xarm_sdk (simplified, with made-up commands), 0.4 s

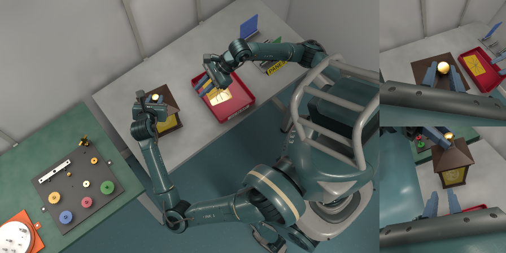R 490 82 188, 21 71 -67, 96 -29 0, 22. L 574 217 198, 55 -60 -59, -75 -66 -2, 27. Base. Camera -35 479 1403, 34 -21 -92, -68 -73 -8
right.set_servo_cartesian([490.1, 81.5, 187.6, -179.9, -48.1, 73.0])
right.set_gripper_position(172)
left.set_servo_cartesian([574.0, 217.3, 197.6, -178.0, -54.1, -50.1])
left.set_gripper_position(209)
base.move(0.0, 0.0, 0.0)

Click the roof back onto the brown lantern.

right.set_servo_cartesian([492.5, 82.2, 186.3, -179.6, -48.0, 72.9])
left.set_servo_cartesian([574.3, 216.1, 184.4, -179.8, -50.9, -48.7])
left.set_gripper_position(2)
base.move(-0.1, 0.1, 0.0)
